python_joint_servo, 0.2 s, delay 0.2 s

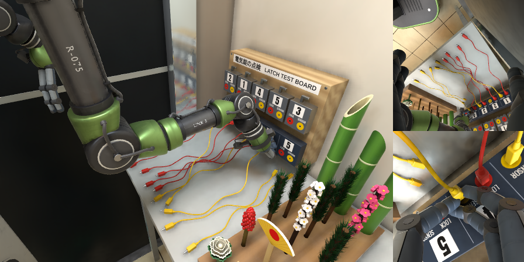R joints 61 -2 96 -28 -71 -45, 304 -689 900, 47 -58 -66, 87 17 46, 0, tips 0 -7 143, 12 12 146, -12 -7 141. L joints -60 -2 140 -25 -94 -144, 309 -92 1113, 8 -21 -97, 96 -26 14, 126, tips 0 75 145, 12 -74 147, -12 -74 147. Torso joints 727. Base. Camera -282 -404 1370, 83 -4 -56, -5 -100 0
right.servo_j([1.068, -0.030, 1.676, -0.487, -1.232, -0.780])
right.gripper.move(0.000)
right.move_thumb(0.000, -0.007, 0.143)
right.move_index(0.012, 0.012, 0.146)
right.move_middle(-0.012, -0.007, 0.141)
left.servo_j([-1.044, -0.033, 2.439, -0.430, -1.637, -2.514])
left.gripper.move(0.126)
left.move_thumb(0.000, 0.075, 0.145)
left.move_index(0.012, -0.074, 0.147)
left.move_middle(-0.012, -0.074, 0.147)
torso.move(0.727)
base.move(0.000, 0.000, 0.000)

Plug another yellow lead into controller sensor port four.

right.servo_j([1.064, -0.028, 1.677, -0.488, -1.235, -0.778])
right.move_thumb(0.000, -0.008, 0.143)
right.move_index(0.012, 0.014, 0.146)
right.move_middle(-0.012, -0.005, 0.141)
